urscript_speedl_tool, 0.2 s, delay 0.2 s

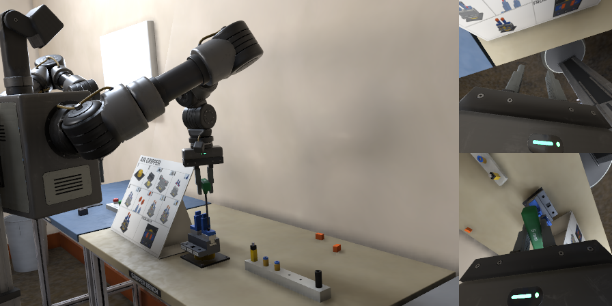R -90 285 1339, 0 100 0, -98 0 -21, 21. L -446 273 1532, 0 100 0, 9 0 -100, 44. Base. Camera 500, -1 14 99, 100 7 0

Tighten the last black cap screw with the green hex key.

speedl(in_tool([0.002, 0.008, 0.002, 0.01, 0.00, -2.14]), a=5) # right
rq_move(255) # right
speedl(in_tool([0.000, 0.000, 0.000, 0.00, 0.00, 0.00]), a=5) # left
rq_move(154) # left
set_base([0.000, 0.000, 0.00])
